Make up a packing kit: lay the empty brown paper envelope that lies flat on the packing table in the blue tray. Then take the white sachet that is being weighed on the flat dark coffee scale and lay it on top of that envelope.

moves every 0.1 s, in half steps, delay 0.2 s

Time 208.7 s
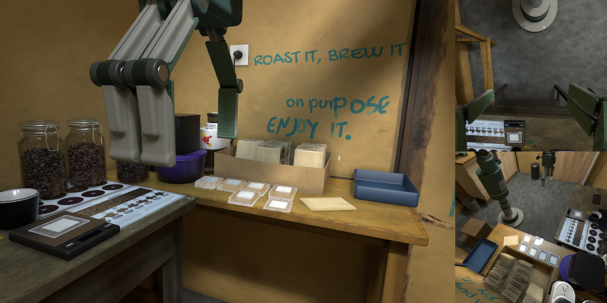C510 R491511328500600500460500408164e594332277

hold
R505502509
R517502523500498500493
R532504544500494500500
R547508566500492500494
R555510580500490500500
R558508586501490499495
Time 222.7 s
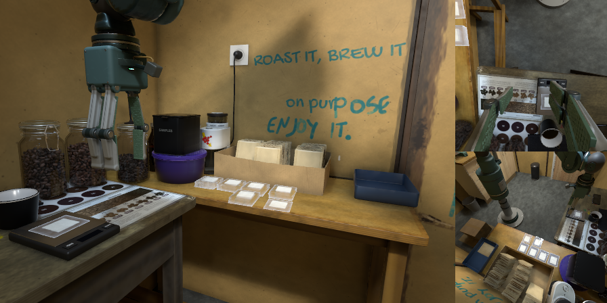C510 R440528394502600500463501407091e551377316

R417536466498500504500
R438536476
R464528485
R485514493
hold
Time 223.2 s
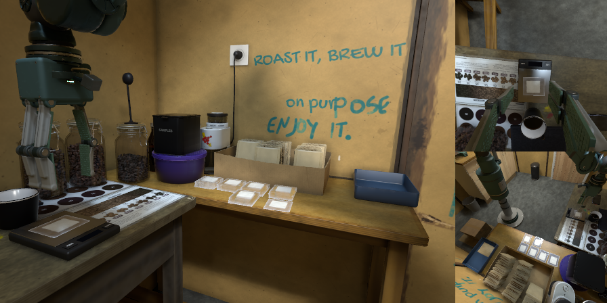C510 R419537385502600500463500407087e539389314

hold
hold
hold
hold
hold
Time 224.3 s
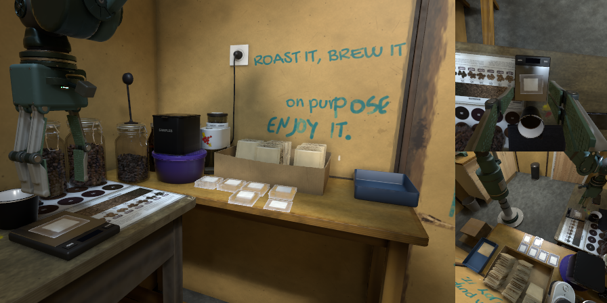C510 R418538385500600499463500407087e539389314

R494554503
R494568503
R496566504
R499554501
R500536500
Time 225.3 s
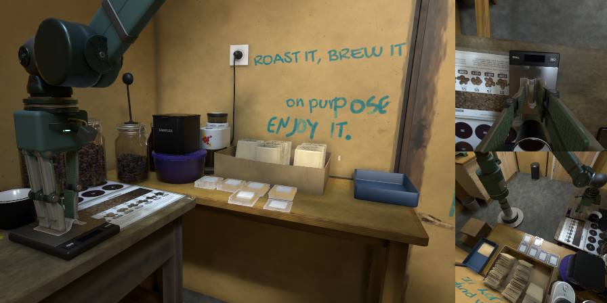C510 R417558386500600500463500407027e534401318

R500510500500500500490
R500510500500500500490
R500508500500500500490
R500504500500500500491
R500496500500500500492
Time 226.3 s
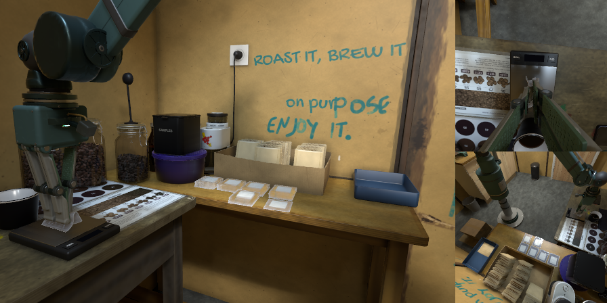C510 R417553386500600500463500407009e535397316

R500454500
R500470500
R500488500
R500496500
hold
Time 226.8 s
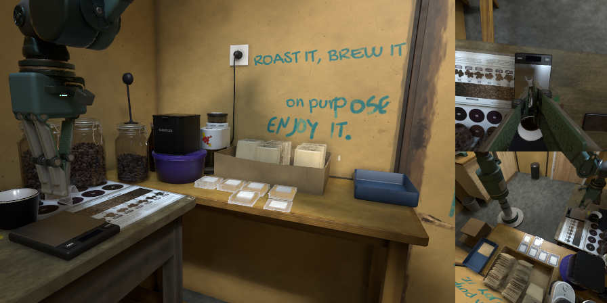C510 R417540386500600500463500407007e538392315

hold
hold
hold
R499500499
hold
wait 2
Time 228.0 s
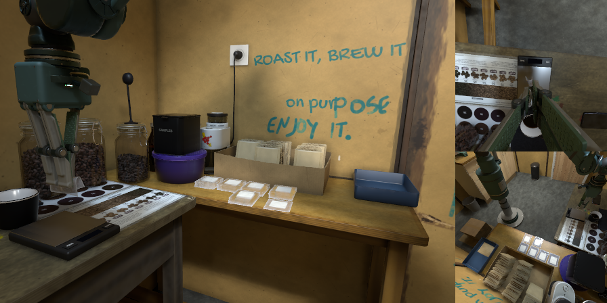C510 R424532389500600500463500407007e543385314

R584452536
R593466539
R597478540
R598490542
R600496540
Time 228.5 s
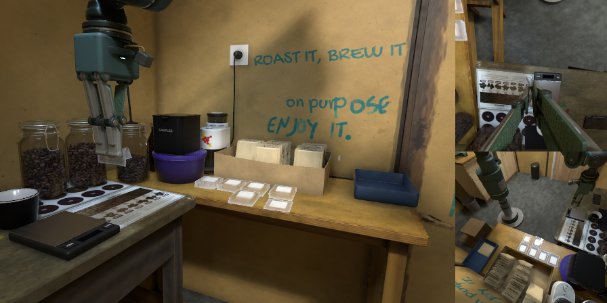C510 R446522397498600500463499407007e559369316

R600500540
R600500540500502494500
R600502543
R600502543
R600502540500500497500
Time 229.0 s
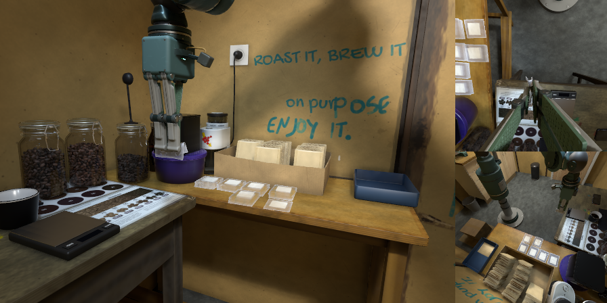C510 R474521408499600500462499407007e573360319

R600500540
R600500543500502497500
R600502543
R601502542
R600502540
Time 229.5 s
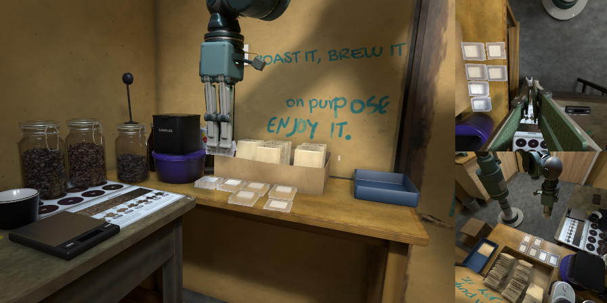C510 R503521419498600499461499408007e586354323

R601500542
R600500543
R600502543
R601502542
R601500542502502496500
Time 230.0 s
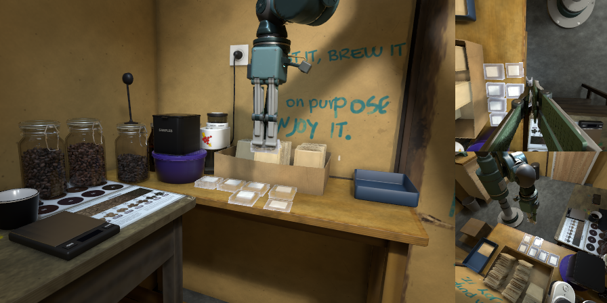C510 R531522430498600499461499408007e599351327

R600500543
R600500543
R600502543
R598502542
R600502543
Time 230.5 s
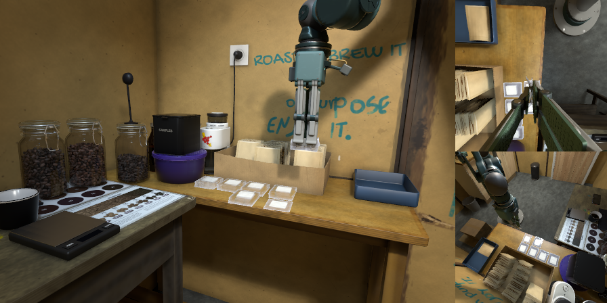C510 R559521441499600499461499408007e611349331

R601500542
R601502542
R600502543
R601502545
R600502543
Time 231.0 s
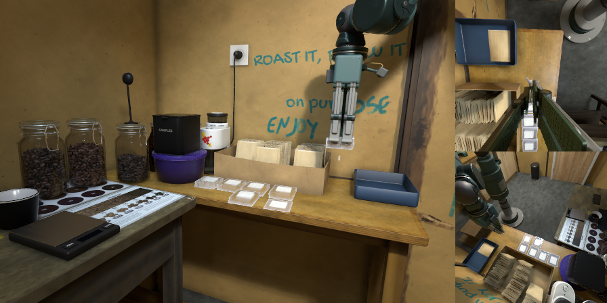C510 R587522452499600499461499408007e623349336

R600504543503502497500
R598516542
R593532539
R578556536
R563578528
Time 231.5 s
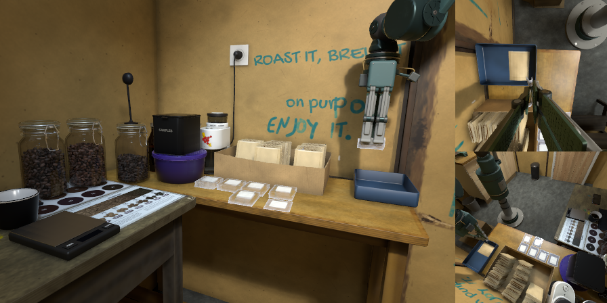C510 R614525462498600500460499408007e634352342

R541594519
R522598509
R507586504
R501568501499500499500
R500552500
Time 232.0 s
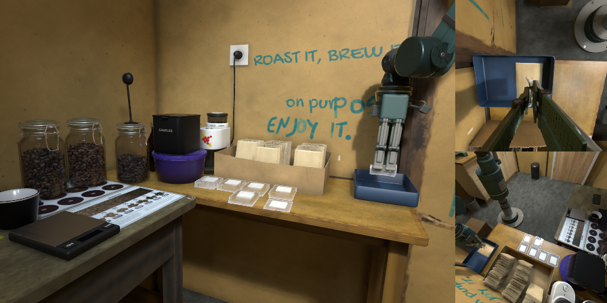C510 R625549467500600501460500408007e637366357

R500542500
R500534500
R500530500500500500540
R500514500500500500540
R500498500500500500540
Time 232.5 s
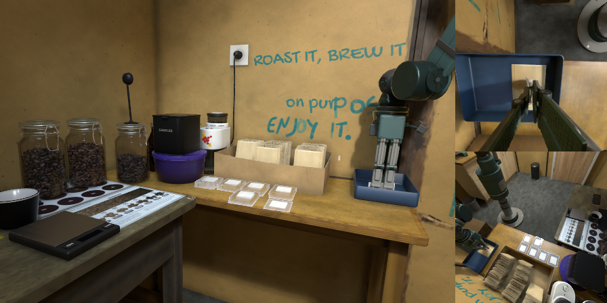C510 R625561467500600500460500408007e636373364

R500494500500500500540
R499498501500500500540
R500500500500500500540
R500500500500500500529
hold
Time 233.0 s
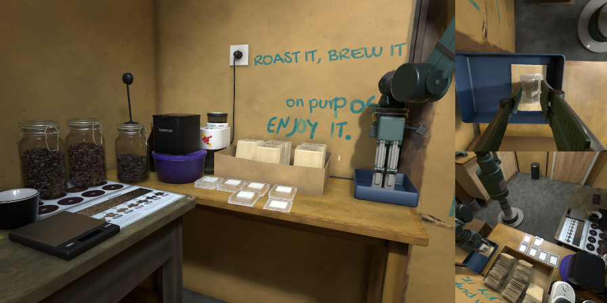C510 R625561467500600500460500408047e636373364

hold
hold
hold
R500484500
R500464500500500500505
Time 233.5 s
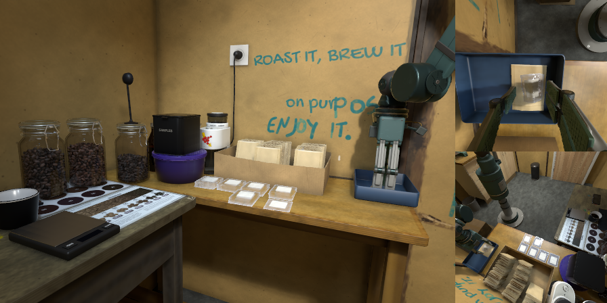C510 R625561467500600500460500408076e636373364

R500440497
R500422497500500500510
R502406487
R503406480500500500511
R505412468
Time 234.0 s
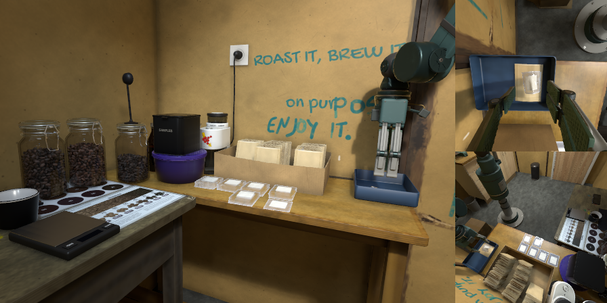C510 R625543466500600500460500408085e637362354

R505424462
R505442468
R503464477
R502484487
hold
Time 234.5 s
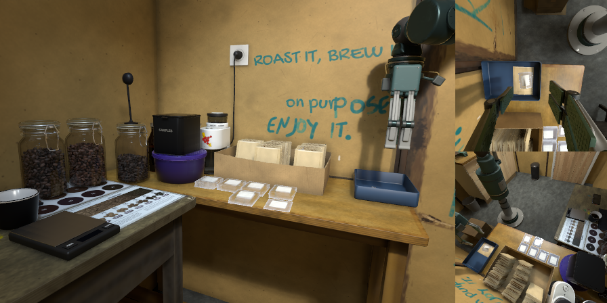C510 R626524457500600500460500408089e638349339

hold
hold
hold
hold
hold
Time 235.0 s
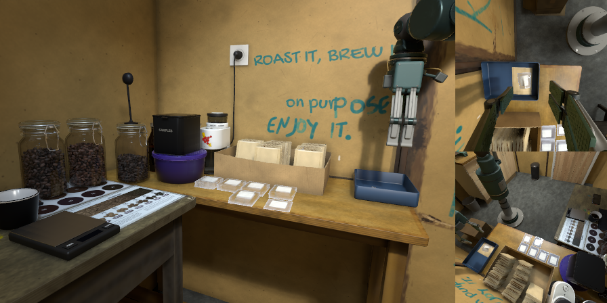C510 R626523457500600500460500408089e639349338

hold
hold
hold
hold
hold
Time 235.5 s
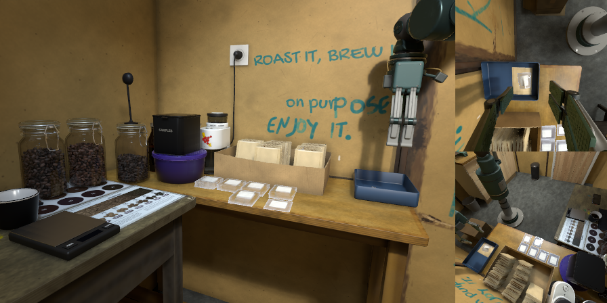C510 R626523457500600500460500408089e639349338

done
